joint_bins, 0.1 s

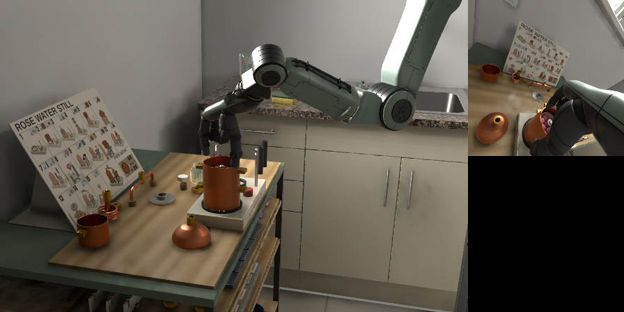R joints -38 14 103 -37 -100 59, 560 228 1061, 3 -1 -100, 84 -54 3, 53, tips 20 7 149, 20 106 150, 8 52 90, -13 48 80. Torso joints 838. Base. Camera 222 1445 1504, 23 -91 -33, -97 -24 1

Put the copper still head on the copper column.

127 131 116 131 141 127 88 128 130 128 128 126 128 128 128 128 128 128 128 128 128 128 128
